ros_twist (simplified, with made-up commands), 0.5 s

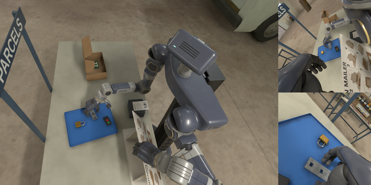R 483 -127 23, 0 0 -100, 95 32 0, 48, tips 15 15 125, 24 78 126, 6 78 125, -10 40 67, -22 39 59. L 240 303 378, 0 0 -100, -50 86 0, 61, tips 15 -9 124, 21 -85 125, 4 -85 125, -13 -85 122, -27 -87 109. Base. Camera 418 474 1117, -22 -55 -80, -97 18 15

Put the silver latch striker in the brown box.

right_twist: {linear: {x: 0.000, y: 0.000, z: -0.008}, angular: {x: 0.00, y: 0.00, z: 0.00}}
right_gripper: {position: 0.037}
right_thumb: {thumb_x: 0.000, thumb_y: 0.012, thumb_z: 0.000}
right_index: {index_x: 0.000, index_y: -0.010, index_z: 0.000}
right_middle: {middle_x: 0.000, middle_y: -0.010, middle_z: 0.000}
right_ring: {ring_x: 0.000, ring_y: 0.000, ring_z: 0.000}
right_little: {little_x: 0.000, little_y: 0.000, little_z: 0.000}
left_twist: {linear: {x: 0.000, y: 0.000, z: 0.000}, angular: {x: 0.00, y: 0.00, z: 0.00}}
left_gripper: {position: 0.061}
left_thumb: {thumb_x: 0.000, thumb_y: 0.000, thumb_z: 0.000}
left_index: {index_x: 0.000, index_y: 0.000, index_z: 0.000}
left_middle: {middle_x: 0.000, middle_y: 0.000, middle_z: 0.000}
left_ring: {ring_x: 0.000, ring_y: 0.000, ring_z: 0.000}
left_little: {little_x: 0.000, little_y: 0.000, little_z: 0.000}
cmd_vel: {linear: {x: 0.000, y: 0.000}, angular: {z: 0.000}}
